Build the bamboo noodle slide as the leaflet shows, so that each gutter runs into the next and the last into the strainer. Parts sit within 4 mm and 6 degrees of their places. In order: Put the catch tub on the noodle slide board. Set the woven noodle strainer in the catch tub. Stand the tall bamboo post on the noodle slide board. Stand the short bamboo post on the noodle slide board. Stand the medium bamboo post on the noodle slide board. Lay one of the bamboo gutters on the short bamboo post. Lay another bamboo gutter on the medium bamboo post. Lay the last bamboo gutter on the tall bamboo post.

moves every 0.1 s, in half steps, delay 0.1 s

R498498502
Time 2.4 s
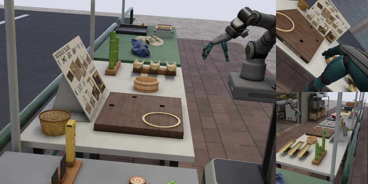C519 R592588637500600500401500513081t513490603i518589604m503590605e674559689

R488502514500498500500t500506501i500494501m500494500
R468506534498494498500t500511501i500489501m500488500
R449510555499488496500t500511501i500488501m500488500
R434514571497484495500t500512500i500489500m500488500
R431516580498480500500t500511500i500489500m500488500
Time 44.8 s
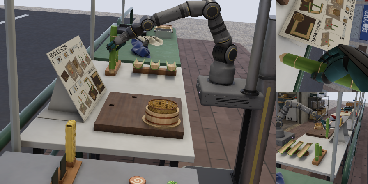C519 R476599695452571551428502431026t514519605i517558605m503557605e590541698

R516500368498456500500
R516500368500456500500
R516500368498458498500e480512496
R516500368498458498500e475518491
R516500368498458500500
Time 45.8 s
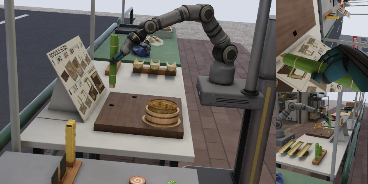C519 R481599636432572513483502402026t514519605i517558605m503557605e581548695

R514516380498460500500
R510530406498468500500
R506538436500478500500
R503532468
R503516486
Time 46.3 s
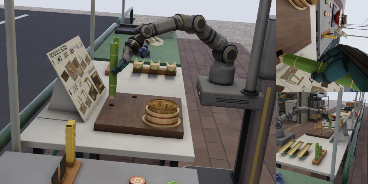C519 R482604612431573495509502400026t514519605i517558605m503557605e571562688

hold
hold
R500498502498500500500
hold
hold
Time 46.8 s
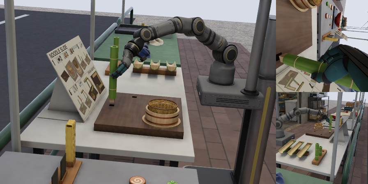C519 R483606611431572494510502401026t514519605i517558605m503557605e571563688

R499502504
R499506504
R499508504
R499510504
R499510504
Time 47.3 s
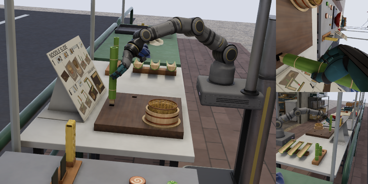C519 R482607611431572494510501401026t514519605i517558605m503557605e571563688

R499510504
R500508502
R502508502
R502508502
R502510502
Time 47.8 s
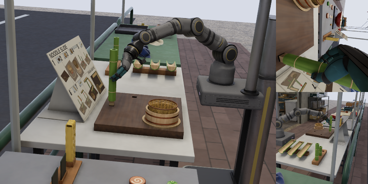C519 R482609611431573494510501401026t514519605i517558605m503557605e571563688

R500506502
hold
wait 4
R500496502
hold
hold
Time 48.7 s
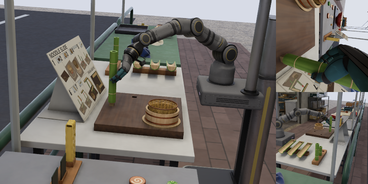C519 R482611611431572494510501401026t514519605i517558605m503557605e570564688

hold
R502508502
R502520502
R502524502
R500520502
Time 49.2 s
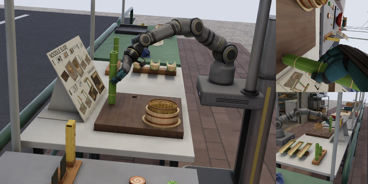C519 R482613611431572494510501401026t514519605i517558605m503557605e570564688

R500512502
hold
hold
hold
Rt497488500i500513500m500513500
Rt497483499i499516500
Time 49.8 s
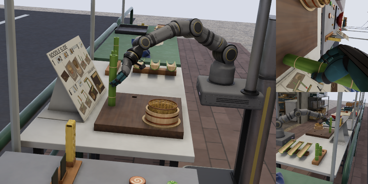C519 R482615611431572494510501401026t514519605i517558605m503557605e569565688

Rt497481499i499516499m501513499
Rt498490499i500510499m500509499
Rt499500500i501500500m500502500
Rt500506501i501496501m500499501
hold
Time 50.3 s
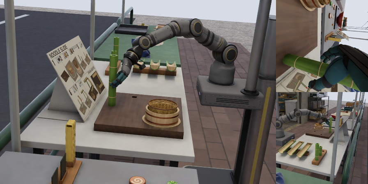C519 R482615611431572494510501401057t510504604i517574605m504572604e569565688

Rt501504500
hold
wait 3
R525490505t502500500i500499500
R550480513
R571470534
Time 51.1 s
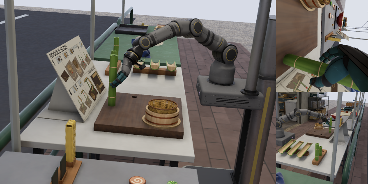C519 R484614611431572494510501401048t512509604i517570606m504570605e571561690

R565468557500502500500
R529476586500506500500
R487486610500508500500
R451498624500510500500
R435502629500510500500e483498568
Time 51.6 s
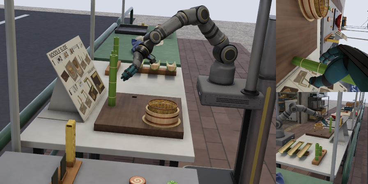C519 R492610623431572495508501400048t513509604i517569606m504570605e577550700

R435506631500510500500e484504566
R441506633500508500500e488504567
R451506635500508500500e493506570
R456504638500510500500
R464504640500510500500
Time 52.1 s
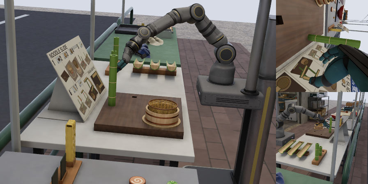C519 R480611651430572500501501400048t513509604i517569606m504570605e574550715

R468506640500510500500
R474506642500510500500
R478506642500510500500
R481506643500510500500
R486506642498510500500
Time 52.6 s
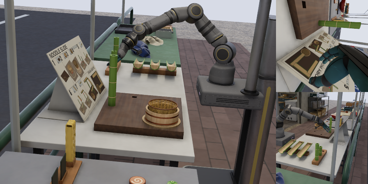C519 R474612681430572505494501400048t513509604i517569606m504570605e576551730

R490506643498510502500
R492504643500510502500
R496506642500508500500
R500504643500508500500e519510545
R506506642500510500500
